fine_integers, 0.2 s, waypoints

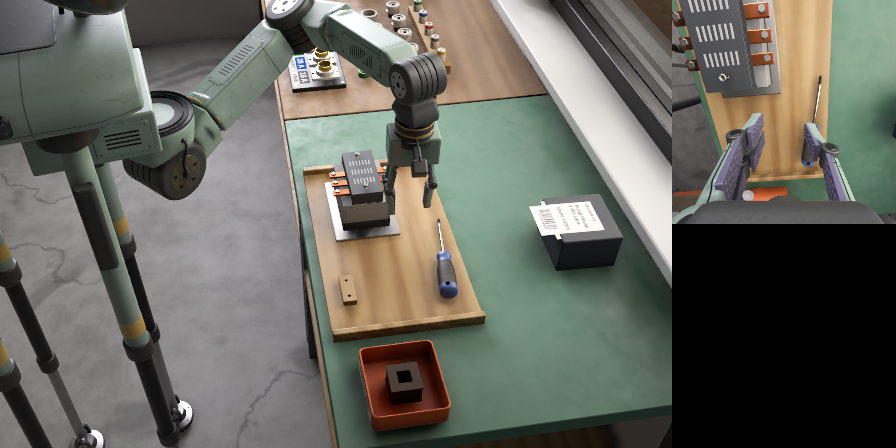R 621 -184 129, 0 0 -100, 97 -24 0, 52. Base. Camera 219 -1094 1012, 20 69 -69, 96 -30 -1
62148,-18384,12894,-24699,-19375,-7,5158,0,0,0

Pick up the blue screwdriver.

63833,-23092,10894,-24834,-19376,-45,5161,-31,-6,1
